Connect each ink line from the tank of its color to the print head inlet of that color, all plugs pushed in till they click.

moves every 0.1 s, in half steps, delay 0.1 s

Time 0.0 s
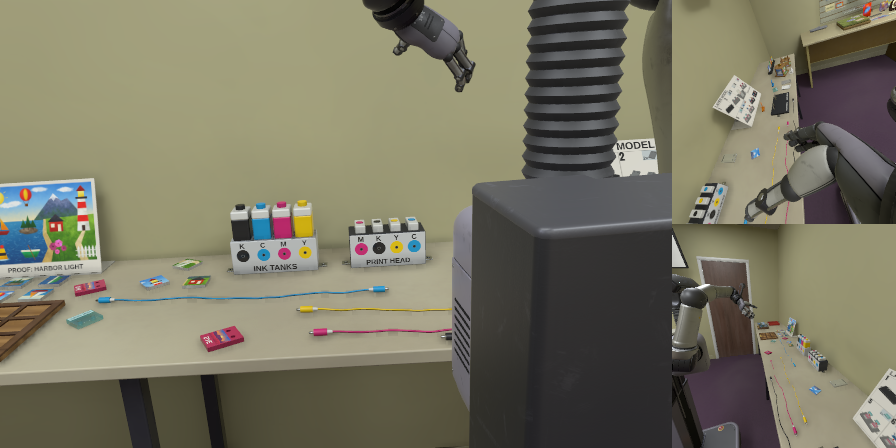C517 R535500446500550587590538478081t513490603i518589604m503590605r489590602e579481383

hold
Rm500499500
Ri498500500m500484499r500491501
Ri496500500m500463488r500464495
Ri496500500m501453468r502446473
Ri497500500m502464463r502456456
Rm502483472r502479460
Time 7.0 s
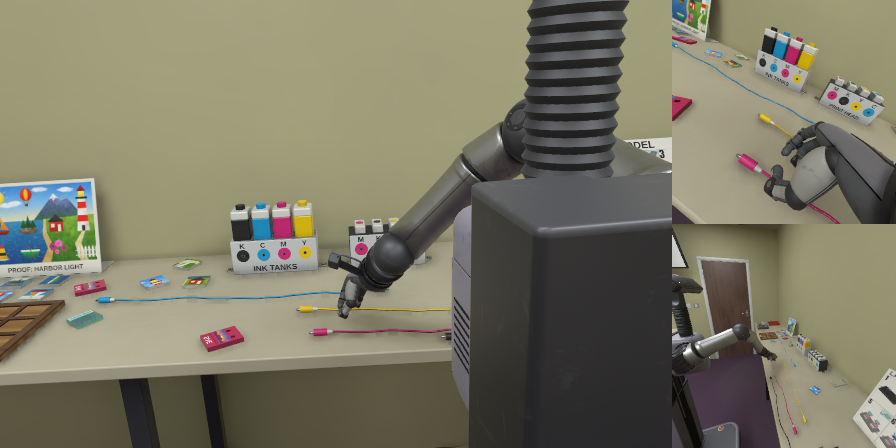C517 R496611475452588498497500600008t515525590i515554591m505536562r491534555e567524425

R480516499
R472528498500502502500
R472536500500502502500
R480538499
R488536499
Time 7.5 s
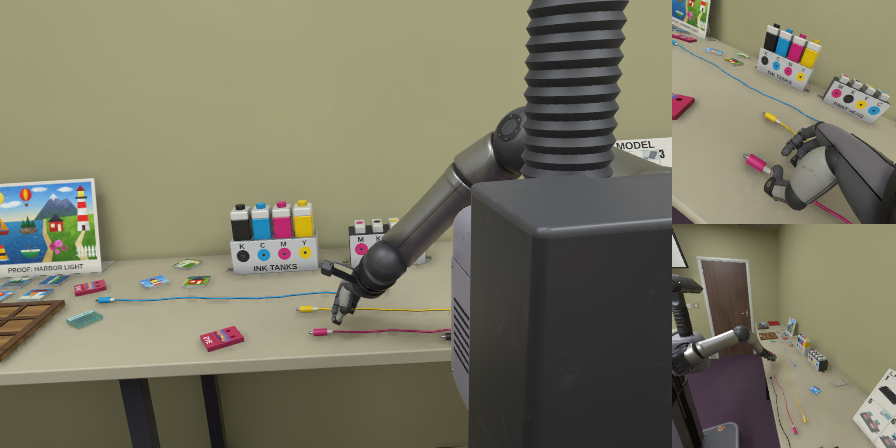C517 R492615475451587499498500600008t515525590i515554591m505536562r491534555e564528425

R494526498
R496516498
hold
R500502498
hold
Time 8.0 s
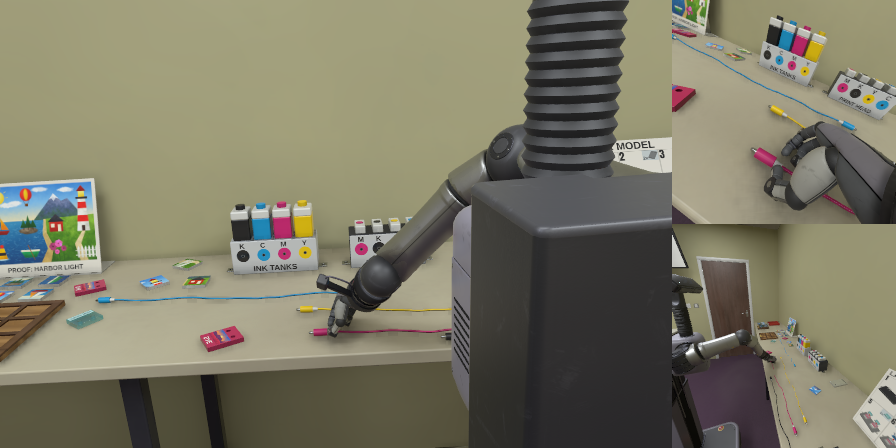C517 R491621475451587499498500600008t515525590i515554591m505536562r491534555e562533426

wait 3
R500502498
R500508498
R500512498
R500514498
R500512500
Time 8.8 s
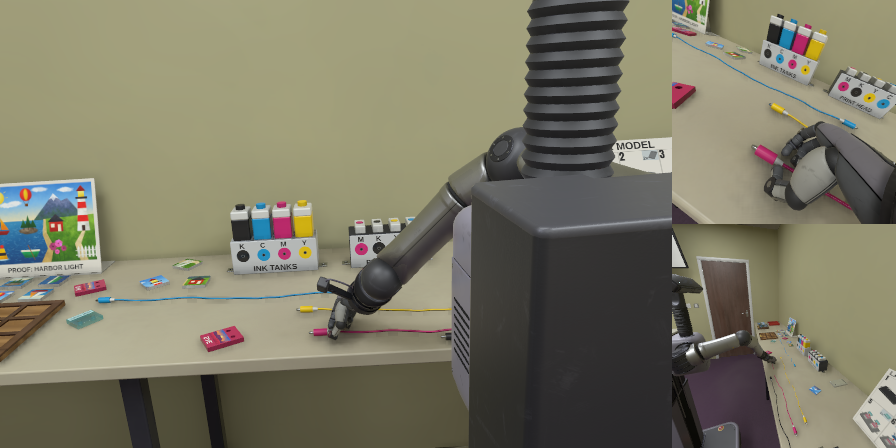C517 R491622475451587499498500600008t515525590i515554591m505536562r491534555e562535426

hold
R500498498
hold
Ri499500501
Rt499499501
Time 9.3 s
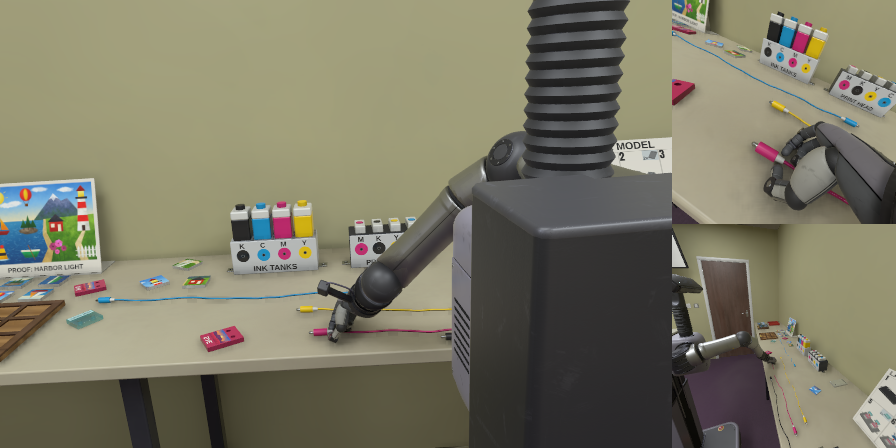C517 R491623475451587499498500600008t515525590i515554591m505536562r491534555e562535426

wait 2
Rt500502500i500498500
Rt500505500i501495500
Ri501495500
Ri501495500
Ri501495500
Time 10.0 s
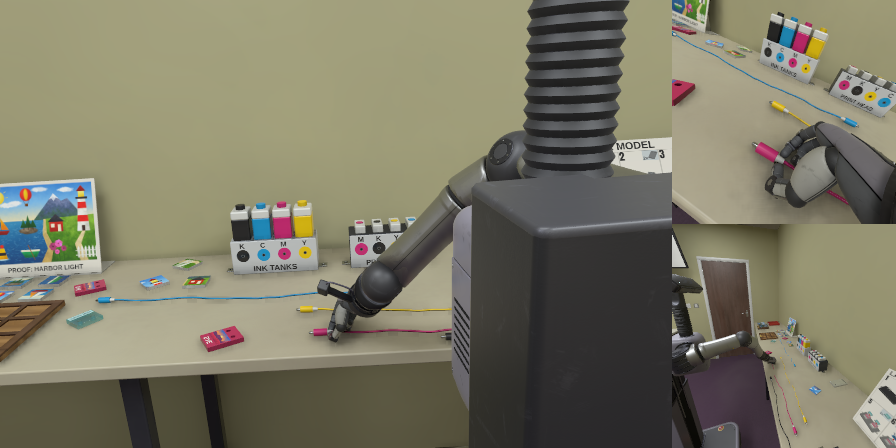C517 R491623475451587499498500600003t515528591i515551592m505536562r491534555e562535426

Ri500495500
Rt500502500i500495500
Rt500500499i500498499
Rt501508496i502493495m500500499r500500499
Rt502516491i504485489m500500497r500500497
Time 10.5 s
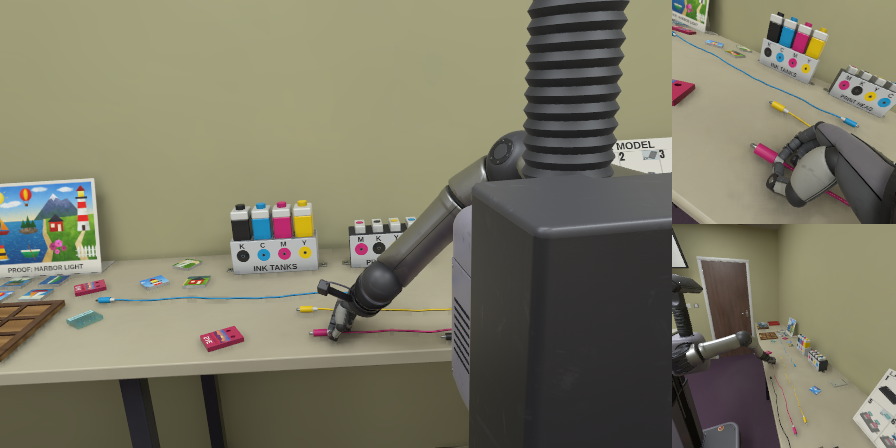C517 R491623475451587499498500600000t515529591i516545593m505536562r491534555e562535426

Rt501514493i502487492
R500492500t501508496i501492495m500500497
R502484500i501492496m500500497r500500498
R508464500500502500500r500500498
R520444499500504500500m500500497r500500498
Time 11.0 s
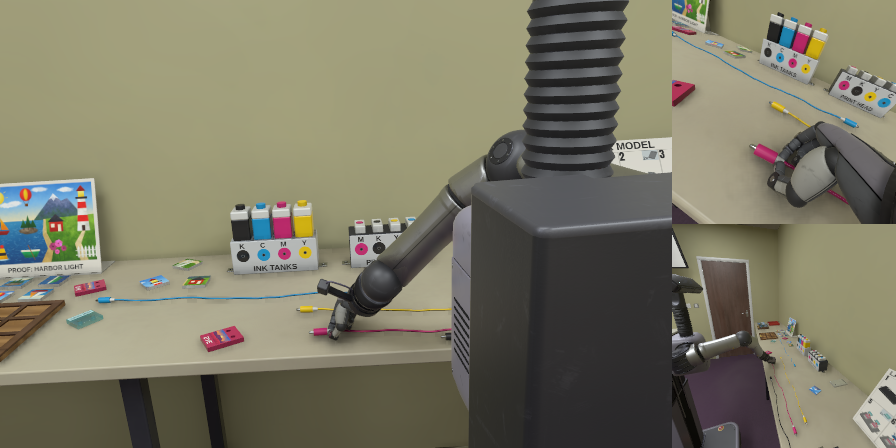C517 R491622475451587499498500600000t515530590i516544591m505536558r491534552e562535426

R548428497498520500500
R582426496494540500500m500500498r500501498
R604440492492558502500
R612460492490566503500t502510495i498491494m500501498r500501498
R608478490490570503500t502512494i498489493r500501498
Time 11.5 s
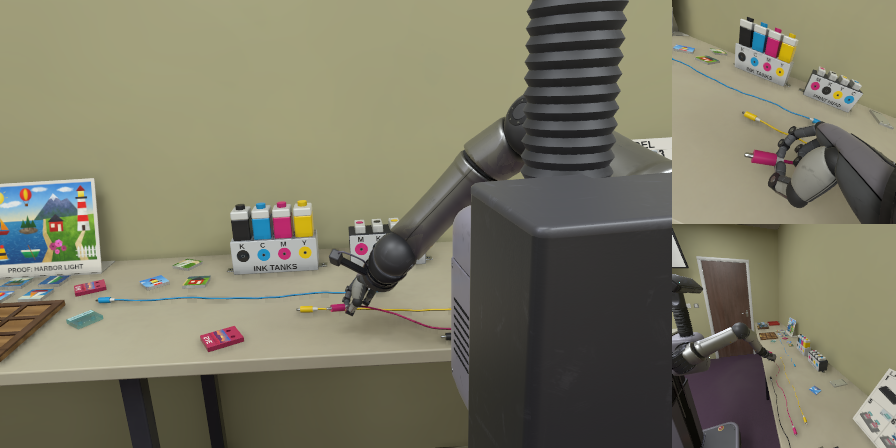C517 R502610475451587506517503599000t514531590i520544592m505537555r491535549e569521424

R604488492490570501500t503513493i500487491
R600494493490570501500t504515492i502485489
R596496493490570501500t504517490i503484487
R594496493490570501500t504518489i504483486
R594496493490570501500i504483487
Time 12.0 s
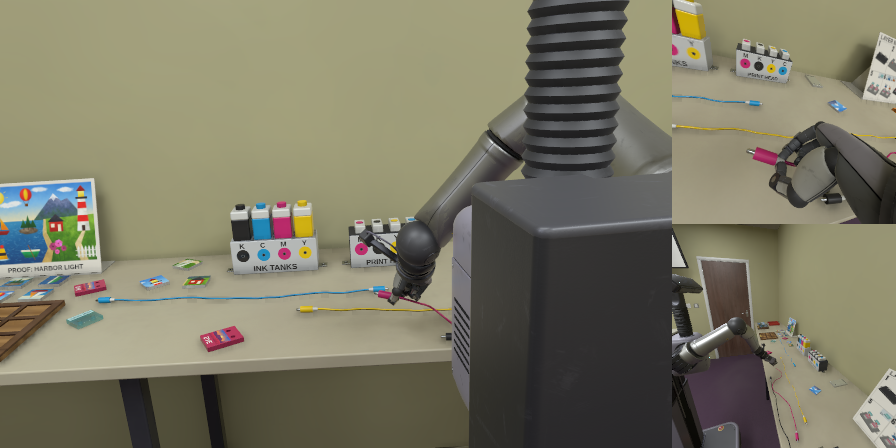C517 R524607475457587523562510577000t513531589i516544592m505537553r491536547e575513422

R596496493490570503500
R600496493490570503500t505517490
R606496492490568503500t504513493i503487491m500501499r500501499
R610494494490568501500t504508497i502491495
R606494494492560500500
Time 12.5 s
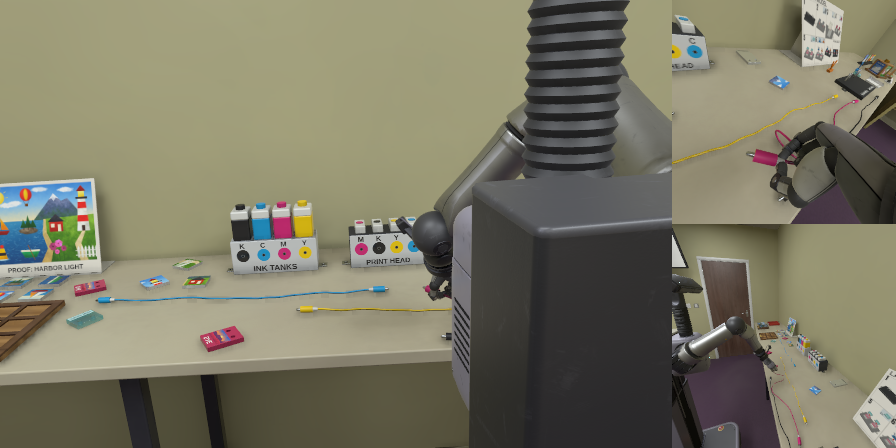C517 R546606474471589536592516536000t512532589i516544591m505538553r491536547e582512422

R594494497492550500500
R564496496496532500500
R534498498
hold
hold
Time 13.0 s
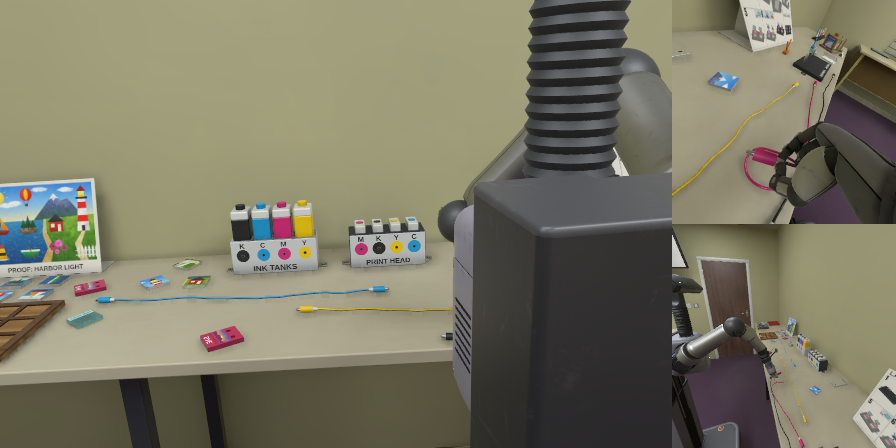C517 R564605474483590539598517503000t513531590i516544592m505538552r491537546e590511421

hold
hold
hold
B501502500
B504508499
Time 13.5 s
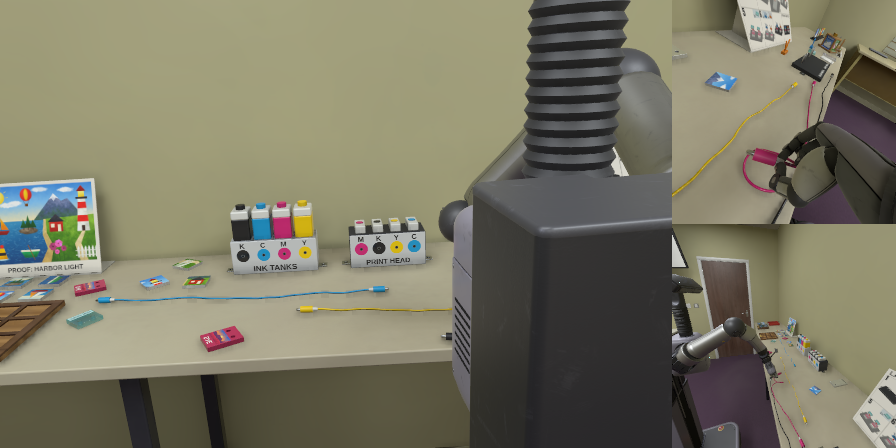C517 R564605474483590539598517503000t513531590i516544592m505538552r491537546e590511421

B509516498
B514524497
R494500500 B518531497
B522537496
B525543495
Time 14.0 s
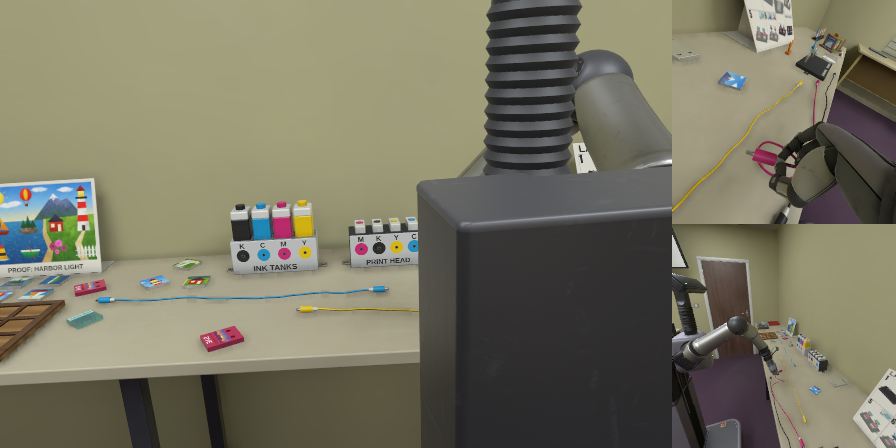C517 R556605477483590539598517503000t513531590i516544592m505538552r491537546e581511425

B528549494
B531554494
B534558494
B535561493
B536563492
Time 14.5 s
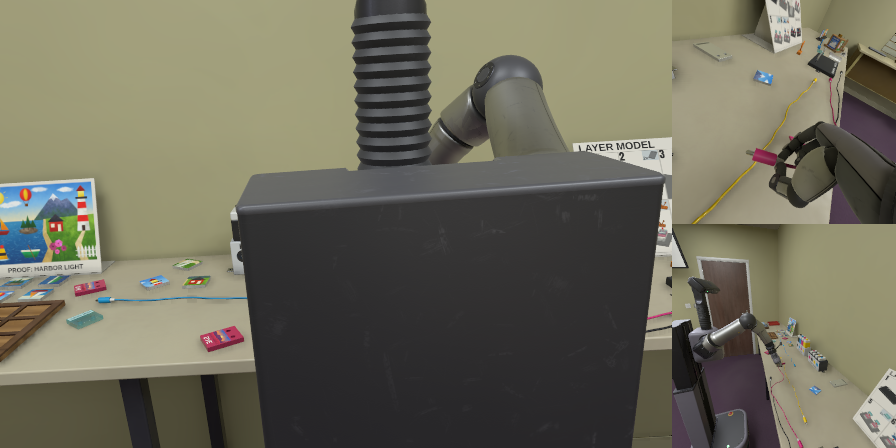C517 R532605489484590540599517501000t513531590i516544592m505538552r491537546e556511437

B537564492
B538565493
B538565493
B537563493
B535560493
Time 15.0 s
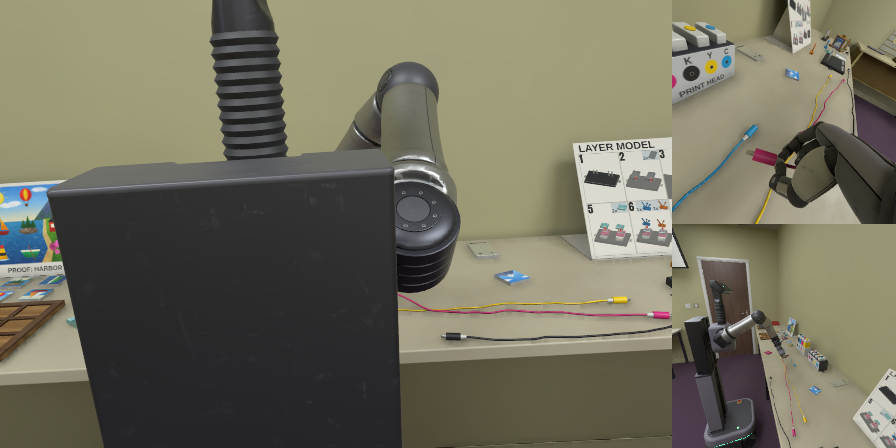C517 R501605506485590540599517498000t513531590i516544592m505538552r491537546e524511452

B532557494
B530553494
B528548494
B525542495
B521536496
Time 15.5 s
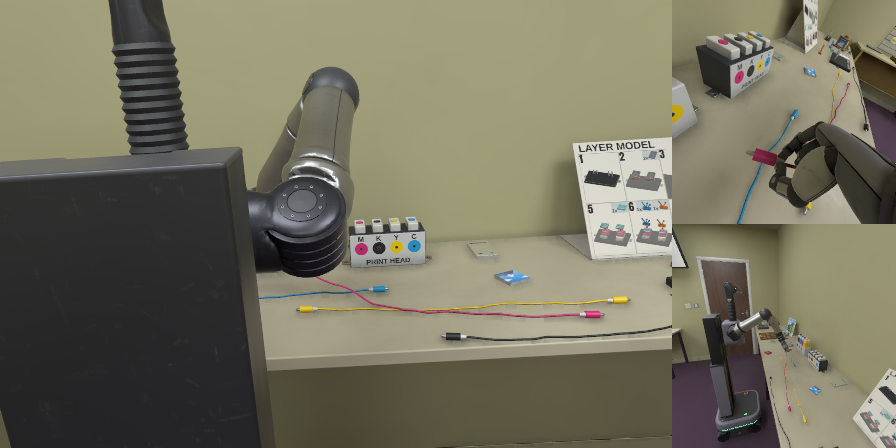C517 R475605521486590540598517496000t513531590i516544592m505538552r491537546e496511467

B517529497
B513522497
B508515498
hold
hold
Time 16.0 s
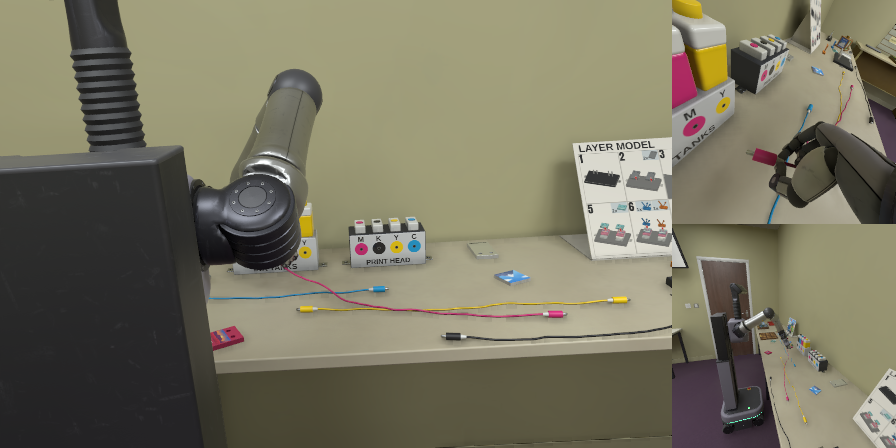C517 R462605528487590540598517495000t513531590i516544592m505538552r491537546e483511474

hold
hold
hold
hold
hold
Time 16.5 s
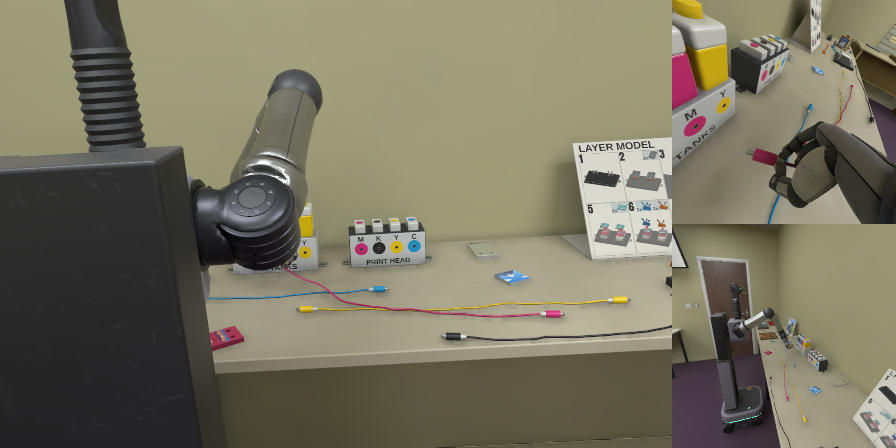C517 R462605528487590541598517495000t513531590i516544592m505538552r491537546e483511474

hold
R495520524
R491540553
R490544573500498500500
R492530577t503510495i502490493r500499500
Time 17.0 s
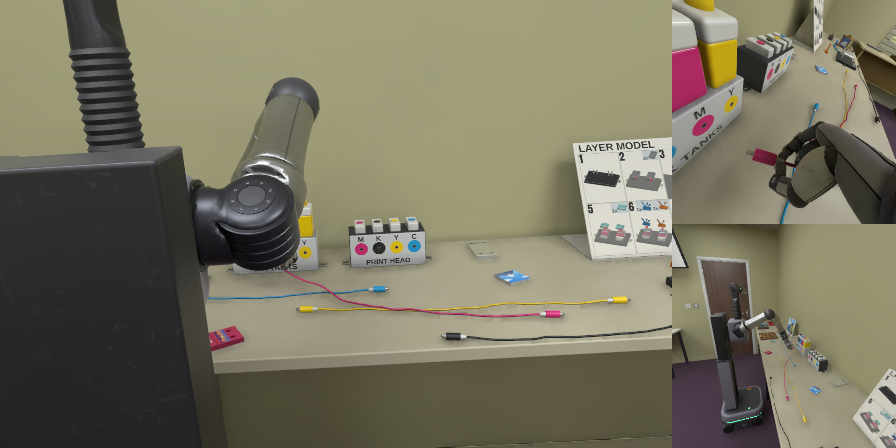C517 R461609533487591540598517494000t513531590i516544592m505538552r491537546e481514476

R495512558t504512494i503488492
R498502538t504514492i503487490
R499498520t504516491i503485489
Rt503511494i502489492
Rt503509496i502491494
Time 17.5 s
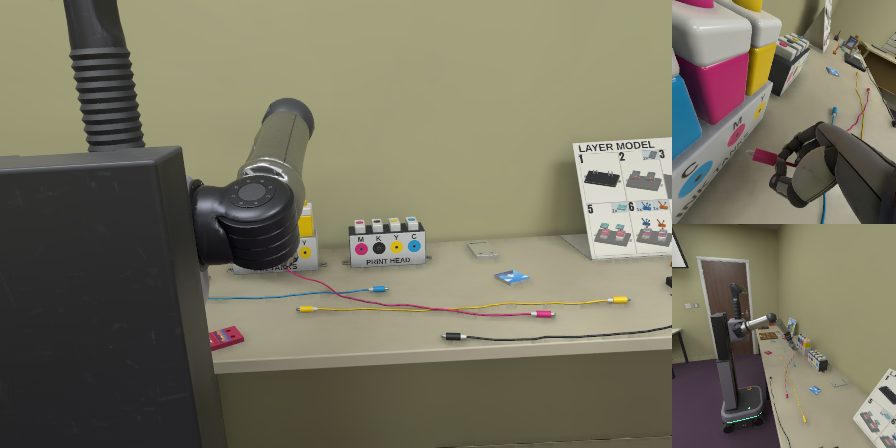C517 R461612544486591540598517495000t513531590i516544592m505538552r491536546e479523480

hold
hold
hold
R500500500498516506500
R500500500497530512500
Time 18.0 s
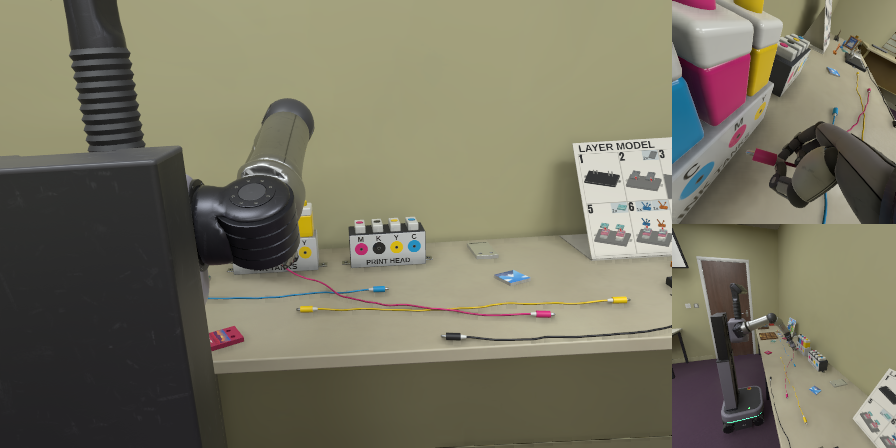C517 R461612544486590540598517495000t513531590i516544592m505538552r491536546e478523480

R500502502497542518500
R500500502497542518500
R500500502499530514500
R498498502498516508500
hold
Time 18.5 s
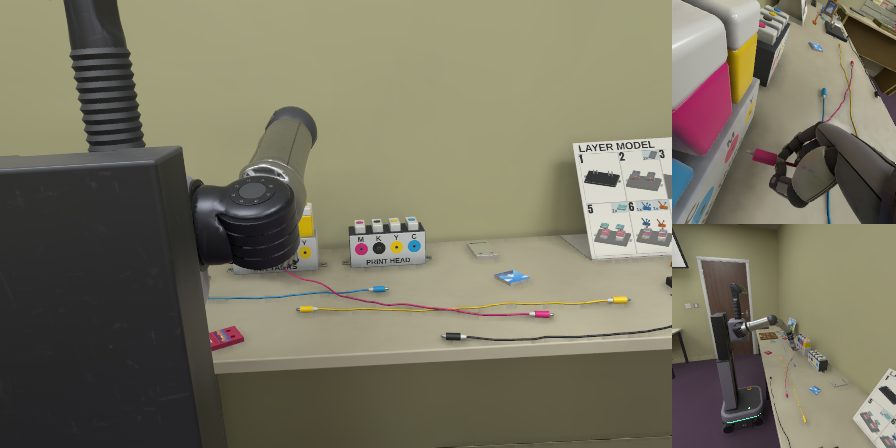C517 R461613545487590542591528470000t513531590i516544592m505538552r491536546e479526481

hold
hold
R498498504501498490500
R498498508503498482500
R496498508505496478500
R496498508505496480500
